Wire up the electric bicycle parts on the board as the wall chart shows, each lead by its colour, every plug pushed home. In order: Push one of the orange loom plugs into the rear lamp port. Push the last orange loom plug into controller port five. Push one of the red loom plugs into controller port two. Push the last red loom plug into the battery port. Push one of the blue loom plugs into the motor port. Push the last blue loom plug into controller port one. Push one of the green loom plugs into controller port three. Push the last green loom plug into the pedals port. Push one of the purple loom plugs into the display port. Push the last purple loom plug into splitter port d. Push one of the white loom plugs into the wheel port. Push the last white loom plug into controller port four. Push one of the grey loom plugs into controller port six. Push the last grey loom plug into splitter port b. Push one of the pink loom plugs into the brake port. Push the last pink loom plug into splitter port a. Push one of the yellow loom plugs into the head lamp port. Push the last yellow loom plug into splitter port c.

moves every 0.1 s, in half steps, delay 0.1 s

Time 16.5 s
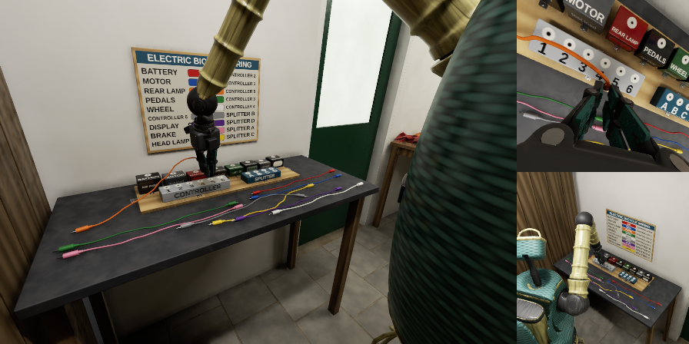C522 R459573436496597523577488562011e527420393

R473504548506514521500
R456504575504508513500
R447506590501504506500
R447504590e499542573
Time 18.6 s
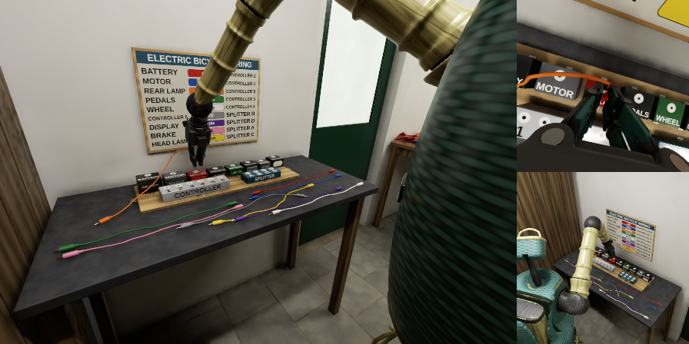C522 R442576466482594530585499553011e522433407

R501510496502502500500
R503510496502502500500
R502510498
R500510498502500500500
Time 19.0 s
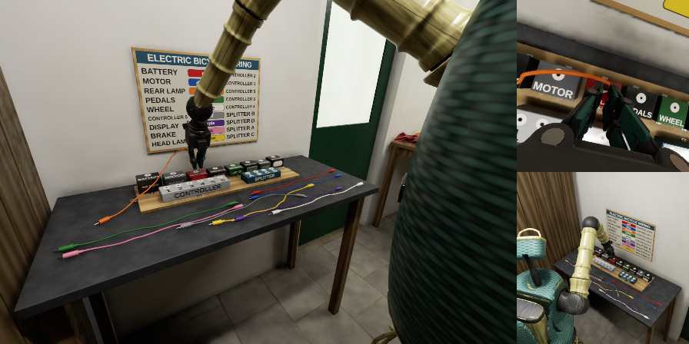C522 R442578465482593532585499552011e519434404

R500510498
R500512498
R500510500
R500512498
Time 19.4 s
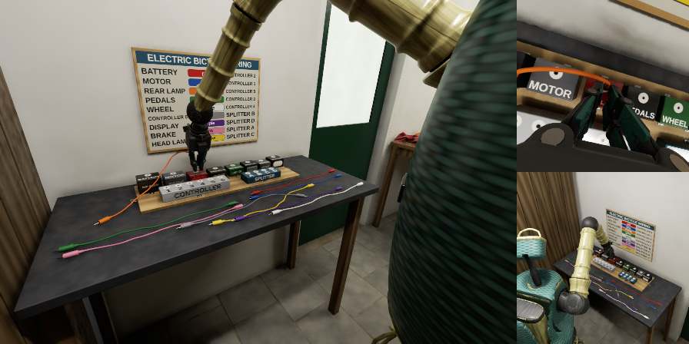C522 R442580465482593533585498552011e518436403

R500514498
R500516500
R500516500
R500520500
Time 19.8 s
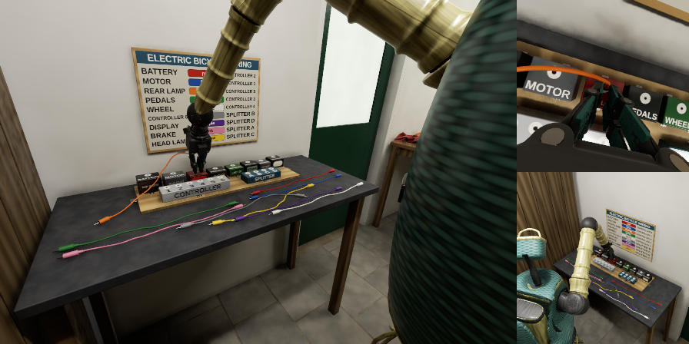C522 R442582465482593533585498552011e517437403

R500522500
R500526500
R500524498
R500528498
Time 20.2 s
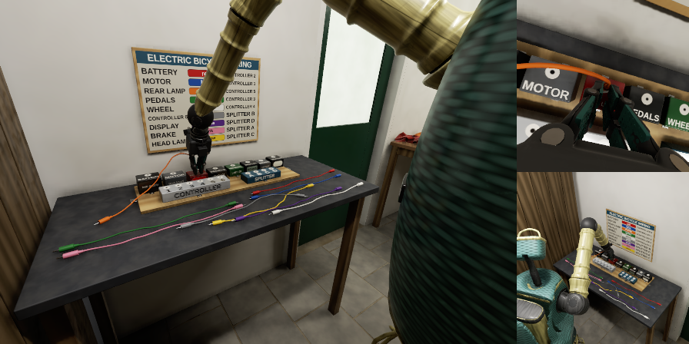C522 R442583465481592534586499552011e516438402

R500532498
R498502500496500497500
hold
hold
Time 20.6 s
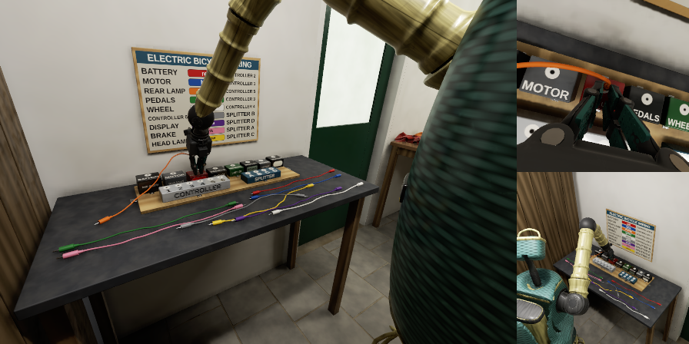C522 R442583465481592535586498552011e515438401

hold
hold
hold
R501500496498498500500
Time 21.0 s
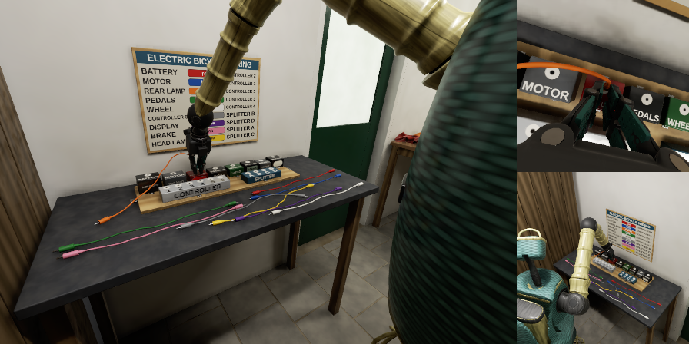C522 R442583465482592534586498552011e516438402

R501498496
hold
hold
R501498496498500500510
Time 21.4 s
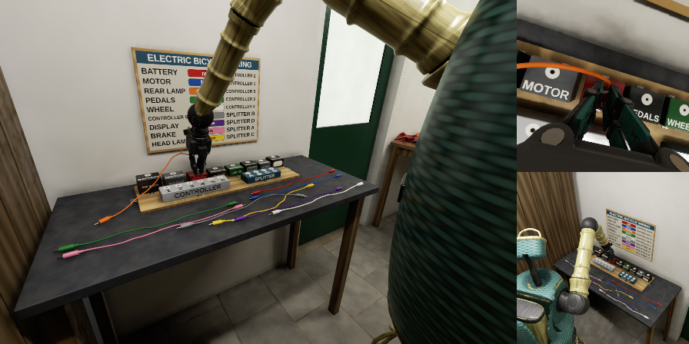C522 R442583465481593533585498552011e517437403

hold
hold
hold
R500492498
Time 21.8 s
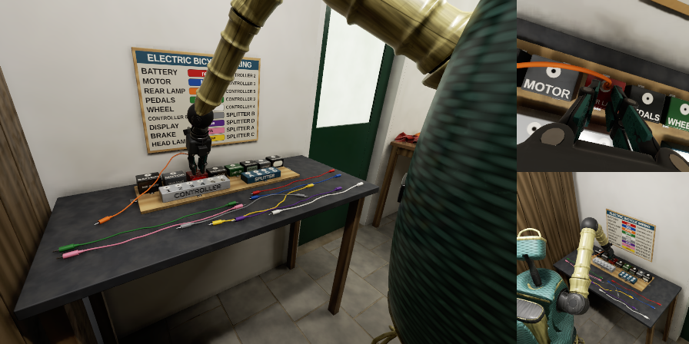C522 R442583465482593532585499552022e517437403

R503478492
R509452483498502500500
R512426476494502499500
R516410468488506500500
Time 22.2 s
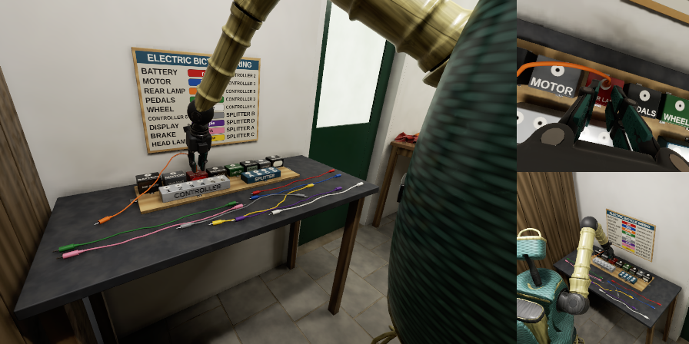C522 R443578463482593532586499552021e519433402

R518404465478512500500
R522404455470516499500
R530412446466518498500e592450553
R536428435464518498500
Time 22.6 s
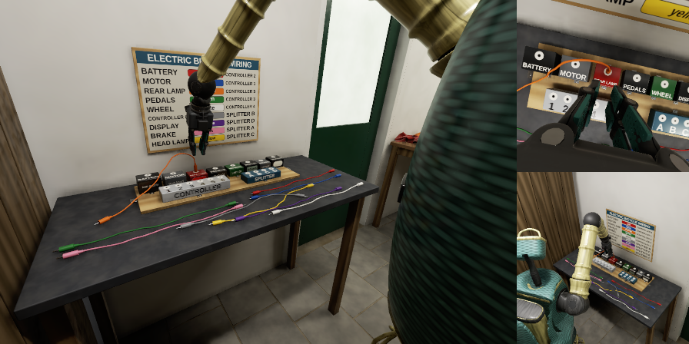C522 R448556454484597517590507543021e539417409

R542444426464518498500
R541466418464516498500
R538482413464518498500
R520500412464518498508
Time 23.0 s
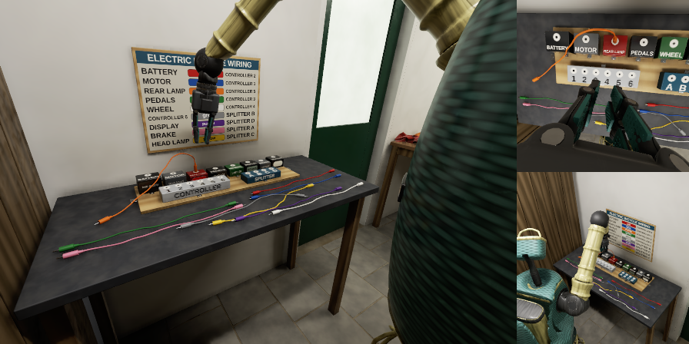C522 R455546440486599498594514530022e551411414

R489512413464518500500
R459524424464518498500
R434530439464518498500e466568555
R417532453464518500500e457582559
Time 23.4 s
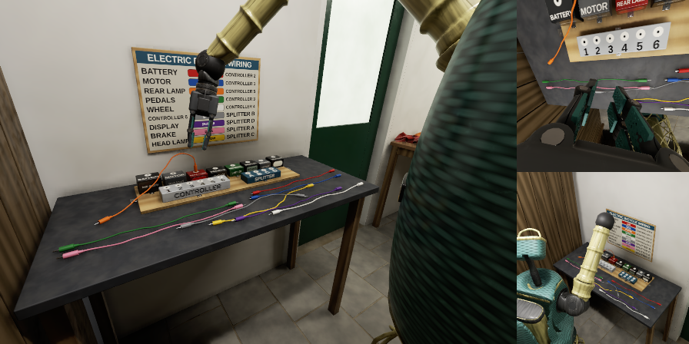C522 R452549420485595472598519510030e551419424

R411534462464518500500e454588555
R411534466465518500500e450594550
R411534466465518500500e452596544
R410534468465520502500
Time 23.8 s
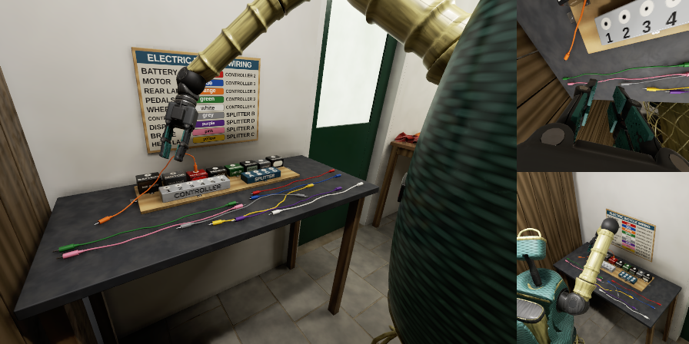C522 R436555413481587454598518495029e543433431

R410534468465520502500
R410536468465520502500
R410538468464520500500
R412542470465520500500
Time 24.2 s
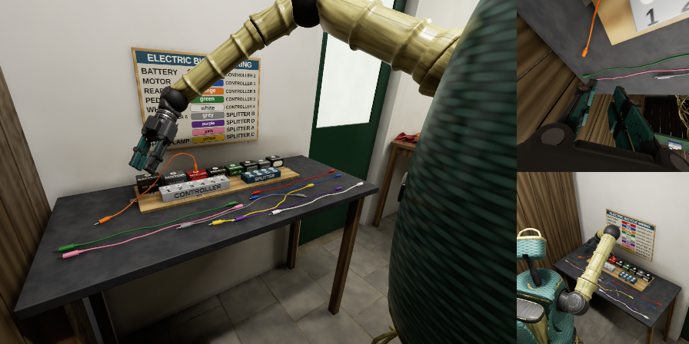C522 R414563405473572435596514475029e529459438

R416544471465520502500
R422552472465520502500
R429564477467520500500
R446572482471516501500
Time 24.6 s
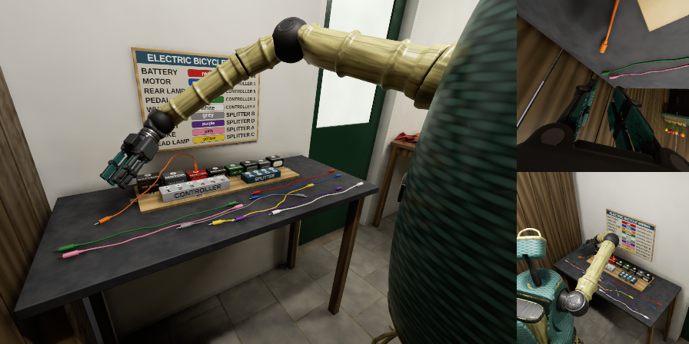C522 R399571399465556425592506462030e522476438

R467570490479512502500
R486558498487510502500
R496540499494506501500
R500526500
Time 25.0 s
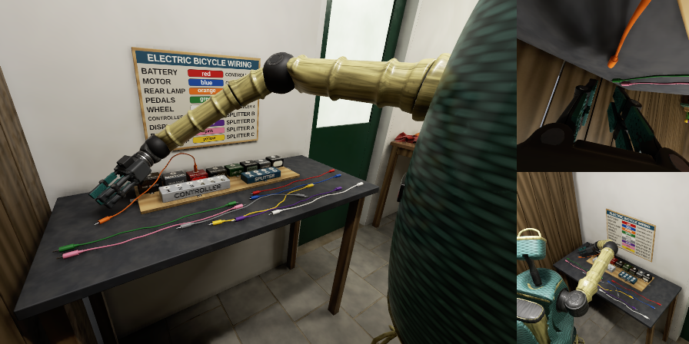C522 R390585397458544420588499453029e517498438

hold
hold
hold
hold
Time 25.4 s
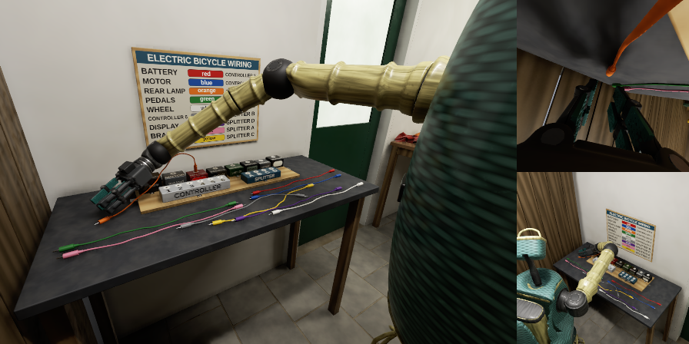C522 R390588396458543420588499453029e517499438

hold
R502514498500500500489
R503526496502498500500
R503530496
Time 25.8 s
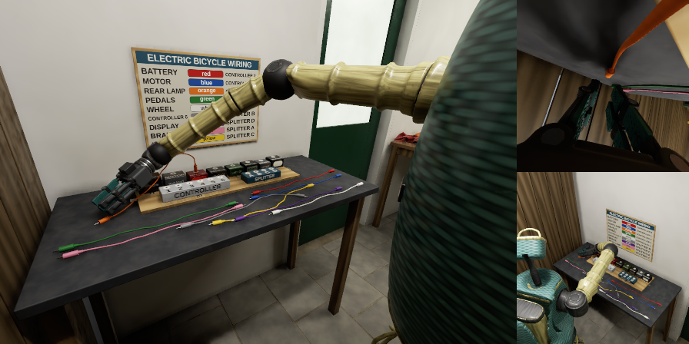C522 R391591396458544420588499453019e517501438

R500524498
R500518500
R500512500
hold
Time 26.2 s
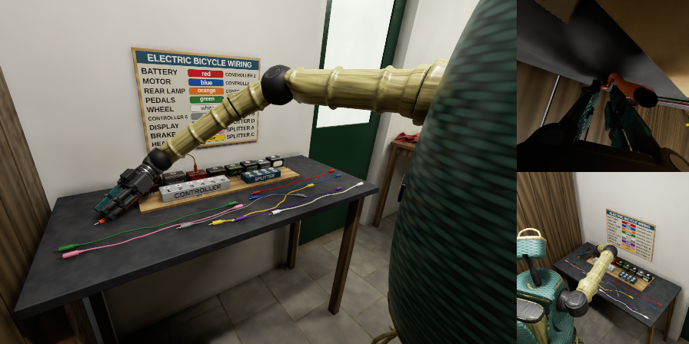C522 R391594396458544420589500454018e516504437

R500502498
R500500498500500500481
hold
hold
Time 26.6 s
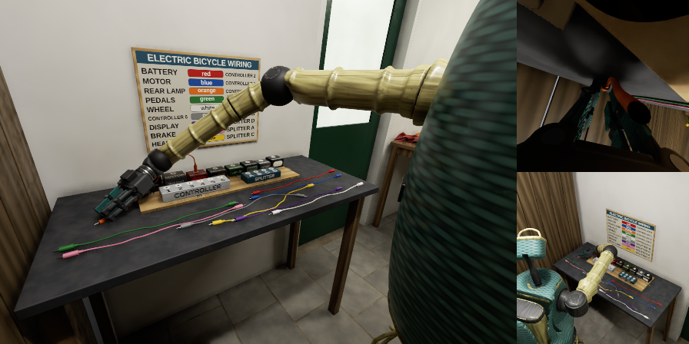C522 R391595396458544420589500454012e516504437

R500500500
hold
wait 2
R500484500
R500464500502500500500
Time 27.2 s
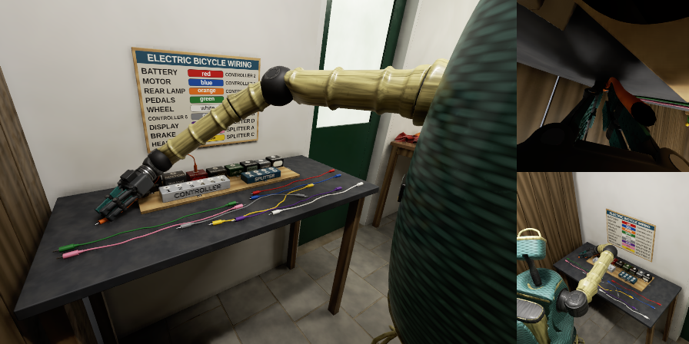C522 R391595396459544420589499454011e516504437

R500436498510496502500
R501416496518490501500
R509402495526486501500
R521402498531484499500e510380479
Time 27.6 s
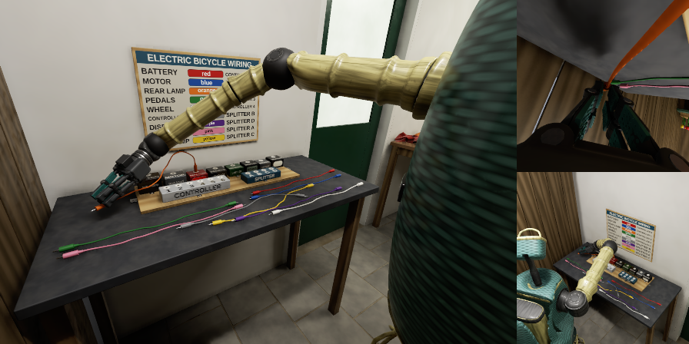C522 R391578396462553424591506459011e517486436

R542418501533482500500
R564440507535482500500
R577468510535482500500
R583492511535482500500
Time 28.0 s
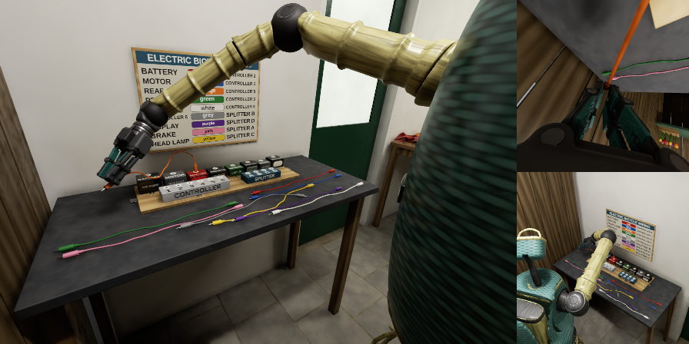C522 R401565397469568433594514471011e521466433

R586510509535482500500
R585518511535482500500
R585518511535482498500
R585518513535482498500
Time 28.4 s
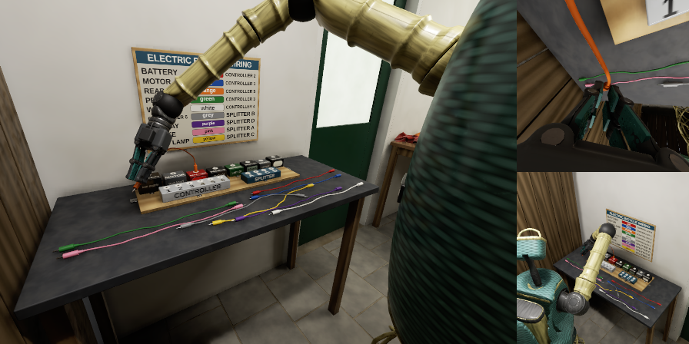C522 R422568400476584451597521489011e530444428

R584516517537482498500
R583516523535482500500
R582514529535482500500
R582514531535484500500
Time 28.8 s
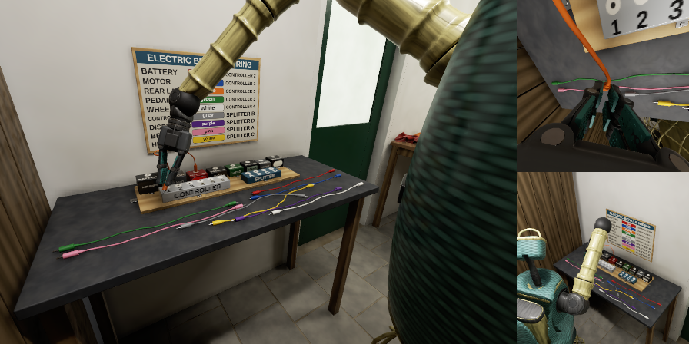C522 R440571405481594471597522507011e534430420

R577512534536484500500
R577510538537484498500
R574510542535482498500
R573510546535482500500
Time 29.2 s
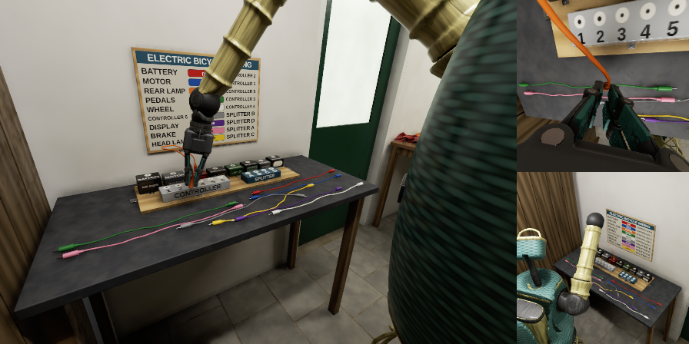C522 R454572413482598490596520522011e536421409

R570510551535484500500
R564512554536484500500
R548514561536484500500
R528514570535484500500
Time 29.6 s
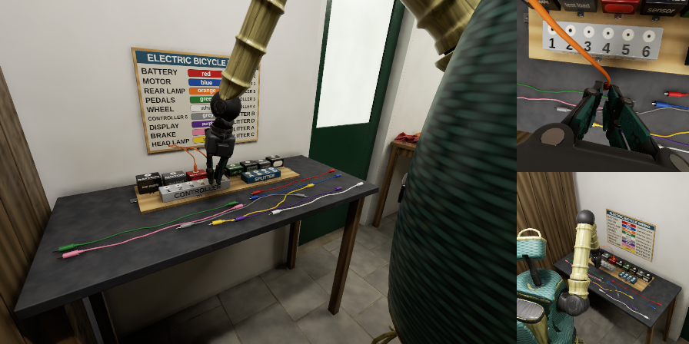C522 R470575426480597515591512540011e532414391

R497514575535484500500
R473514572535484500500
R462510564526490501500
R462506554516494501500
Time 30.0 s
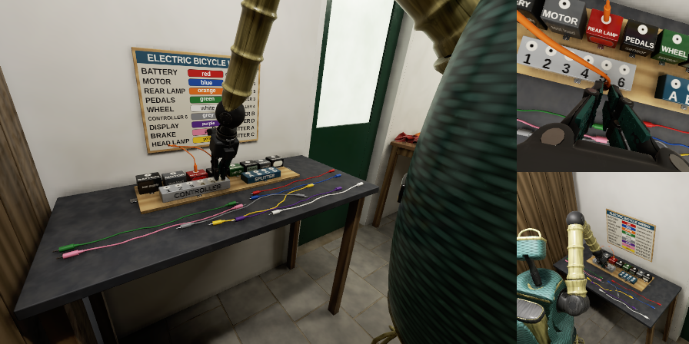C522 R467577439478592532586503550011e523418380

R474502542
R485502528
R492500513502500500500
hold
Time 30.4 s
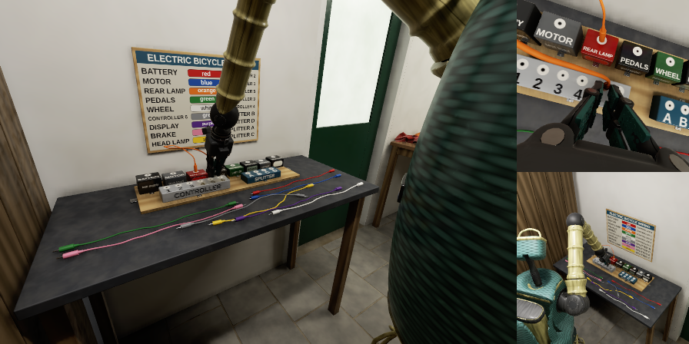C522 R462577448477590536586501552011e519423380

hold
R500500500
hold
hold
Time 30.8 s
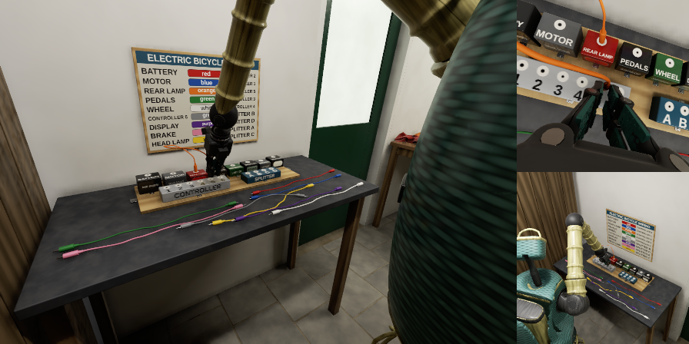C522 R462577448477590537586500552011e518423379

hold
R498500500
R496504499502498498500
R494504499
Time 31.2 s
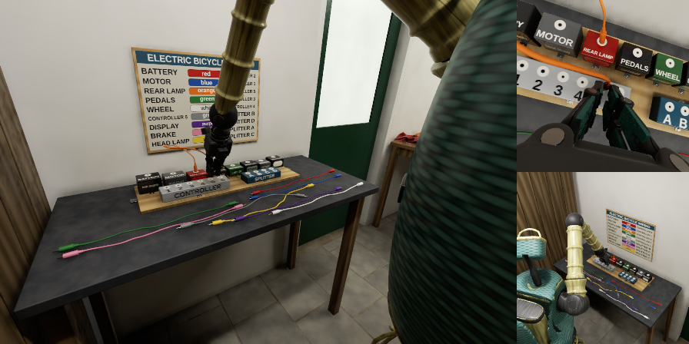C522 R462577448477590537585500552011e518424379

R492504497502500498500
R496506497
R498510500
R500510500
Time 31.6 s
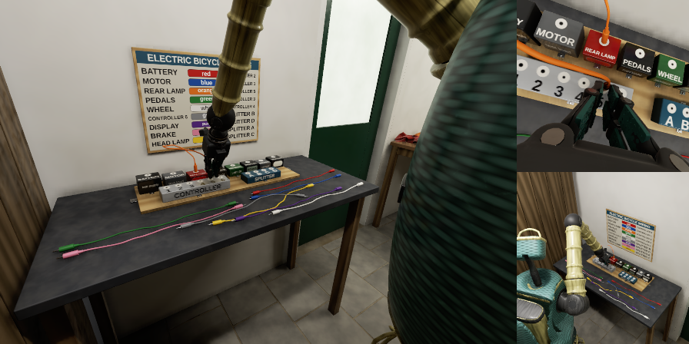C522 R460579447478590538585499552011e515426377

R500510500
R500510500
R500512500498500498500
R500514500491500494500e515500551
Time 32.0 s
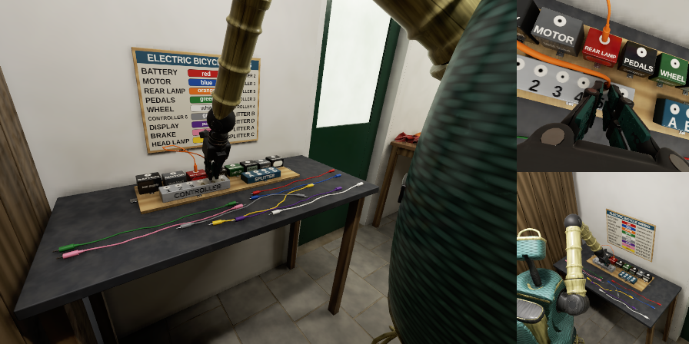C522 R460580447478590538585499552011e515427377

R500514500484500489500e536494596
R500512502482498489500e537496598
R502518500e519506562
R500524498e501514529
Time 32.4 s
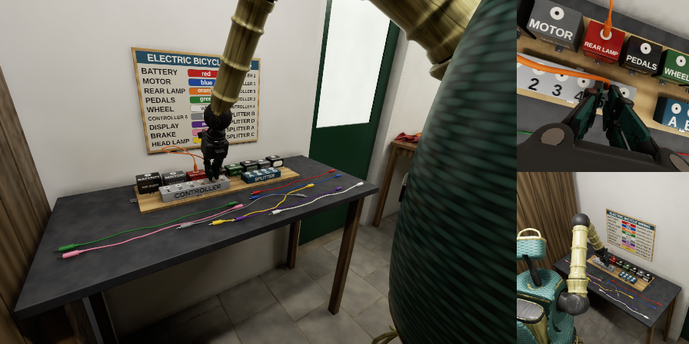C522 R460581448483594530585499553011e520425391

R500530498e491518517
R500534498e492520521
R500530502e495518519
R500502502496500497500e506500513
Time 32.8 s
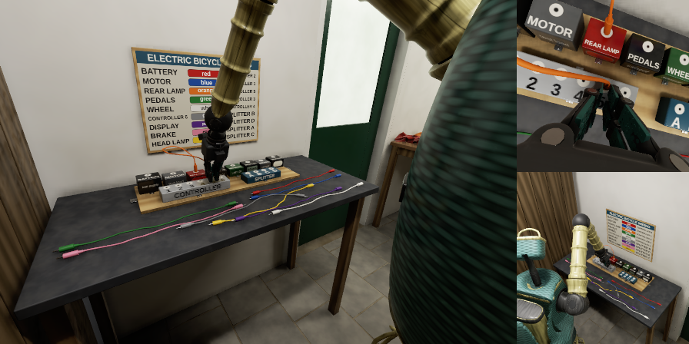C522 R460583447482593531585499553011e519427390

Re509498518
hold
hold
hold
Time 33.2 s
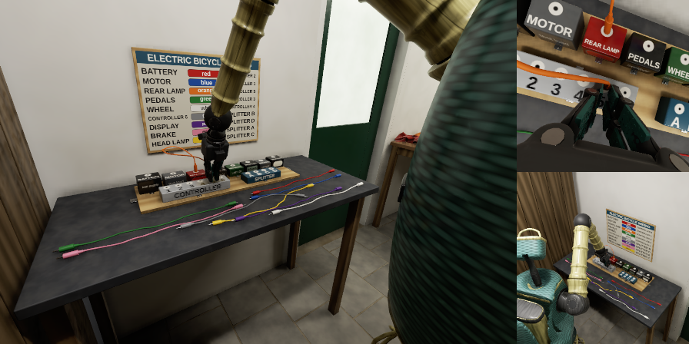C522 R460582447483594530585498553011e520426392

hold
R500500500498500500500
R500498500
hold
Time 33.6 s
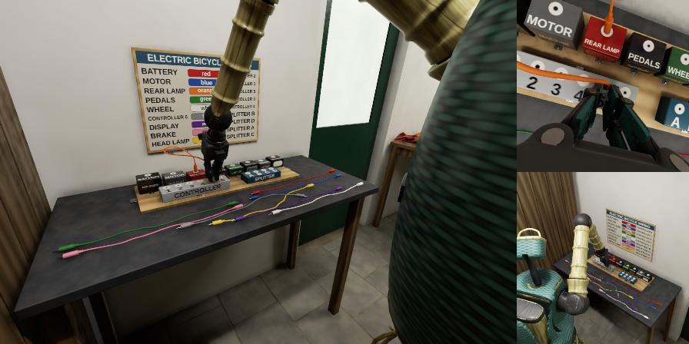C522 R460582447483594529585499553011e520426392

hold
R500498500500502500510
hold
hold
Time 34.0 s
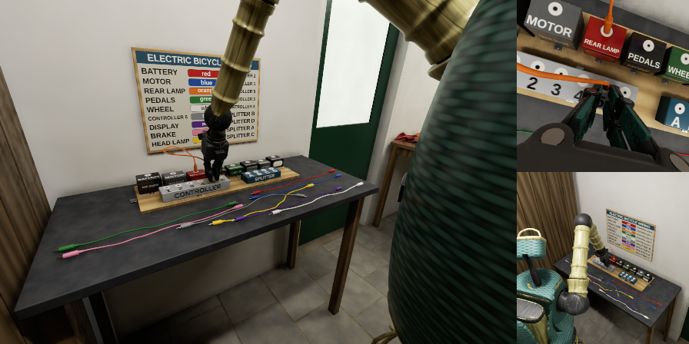C522 R460582448484594529585499552019e521426393

hold
R501492496
R503480492
R506458487498500500500
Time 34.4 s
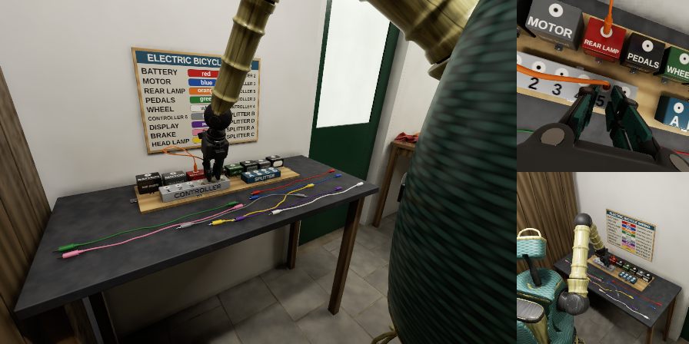C522 R460581447484594529585499552021e521425392

R512434480494502499500
R512426478487508502500
R510434479479516504500
R507446481473520505500
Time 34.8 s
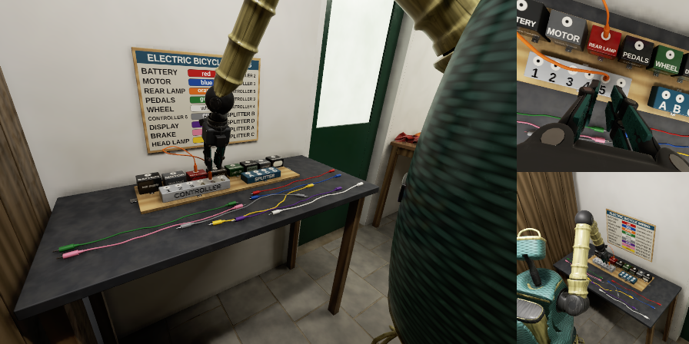C522 R463568443484596524587503548022e530416393

R507456481468520507500
R510460477468522507500
R513464472468522507500
R516472468468520507500e574498576
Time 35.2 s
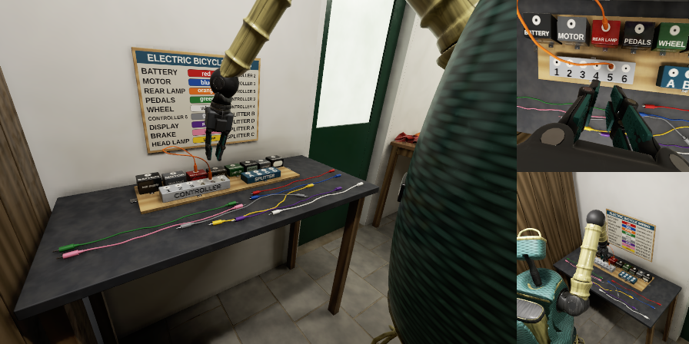C522 R465559438481598505593516532022e547410408

R520482469468520507500e570506575
R525494474468522507508e566514575
R530504479468522507500
R535510488468522507500
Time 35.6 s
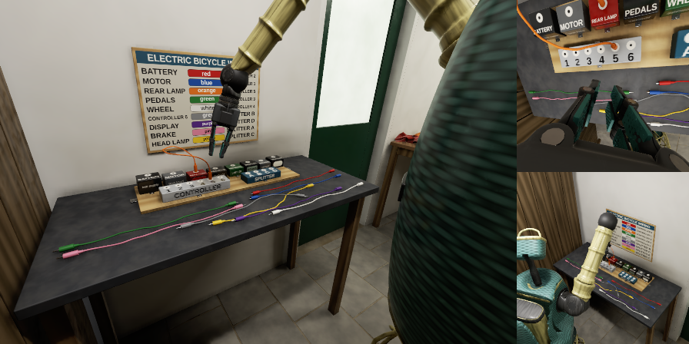C522 R469556432476596487596526512028e561411422

R539514499468520507500
R537516507468520507500
R537516511468522507500
R536516515469522505500
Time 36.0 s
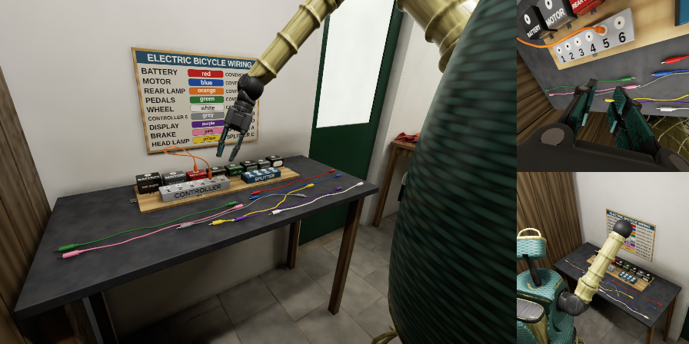C522 R477559432468590470595531491030e576418440

R538518517471520505500
R535520518470520507500
R535520520470522507500
R537520521470522507500
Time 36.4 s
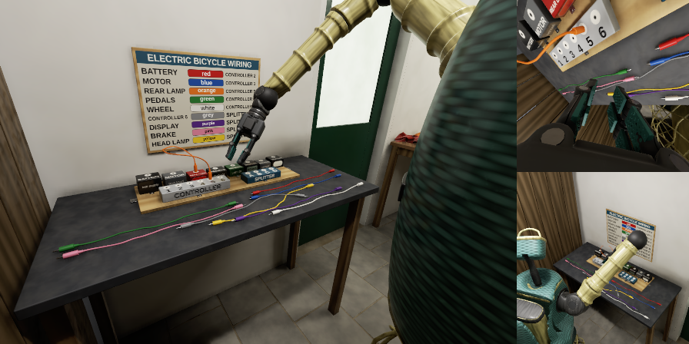C522 R486563436457579456589530466030e597435459

R535520520470520507500
R535522518470520507500
R533522520470522507500
R533526518470522507500
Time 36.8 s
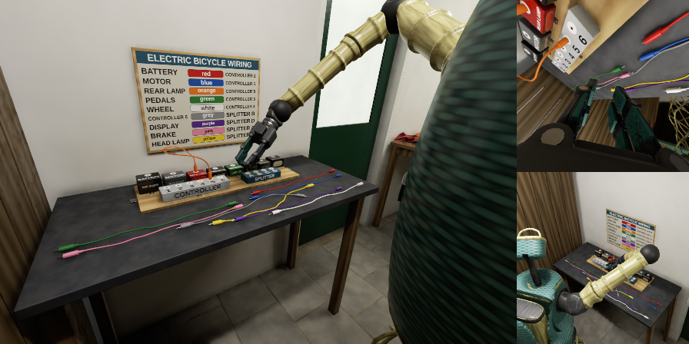C522 R492567440447567449582525449030e611447467

R533528518470522507500
R531530518470520507500
R529532517470520507500
R527536517470522507500
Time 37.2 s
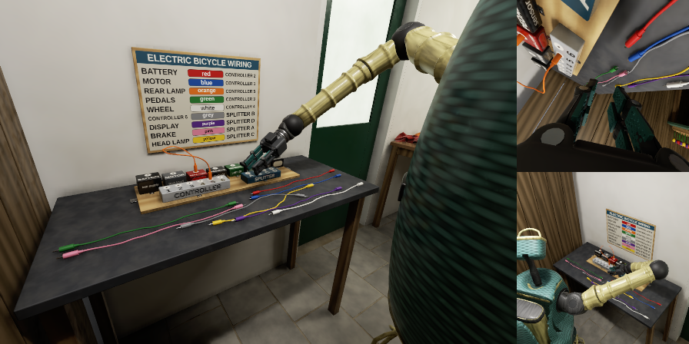C522 R500574444434551444570514430030e632470475

R524538514470522507500
R520542512472520507500
R515548509477516506500
R509546506485512503500e522562504
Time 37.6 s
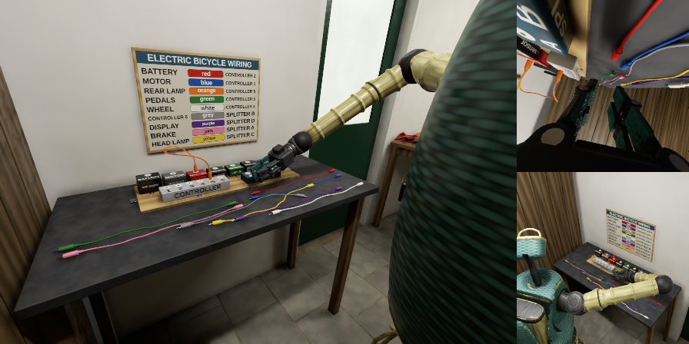C522 R504584447424536446559502419029e643488477

R504536503494506501500e508540503
R500520500
R498508498
hold
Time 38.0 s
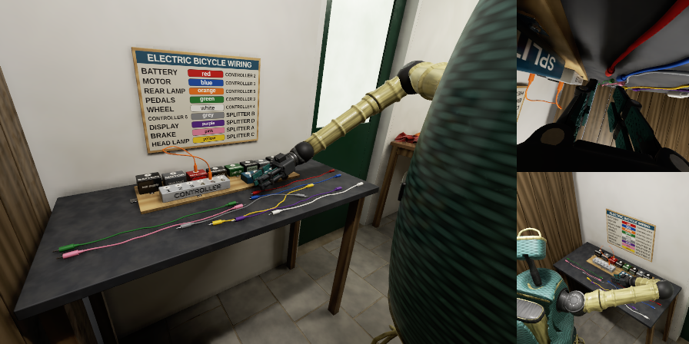C522 R504589447423534447557500418029e643494478

hold
hold
hold
R498510498500498500489
R498522498
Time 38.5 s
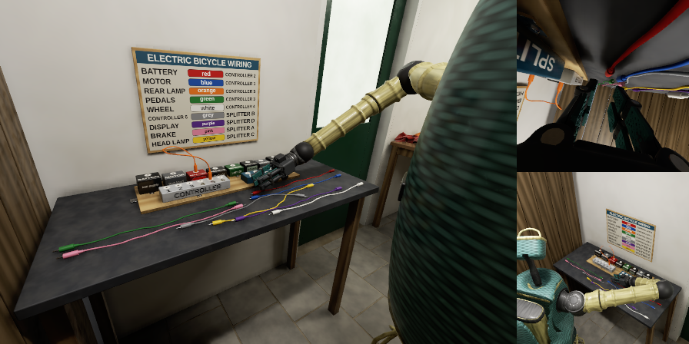C522 R504589447423534447557500418029e643494478

R498526498
R498522500
R500514498
R500510498
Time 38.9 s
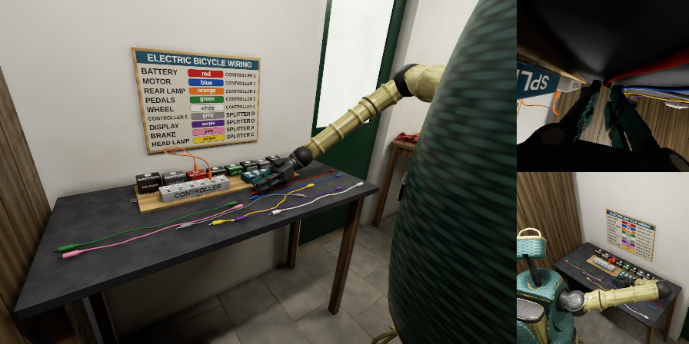C522 R504594447423534446558500418018e640496478

hold
R500502500
R500500500500500500481
hold
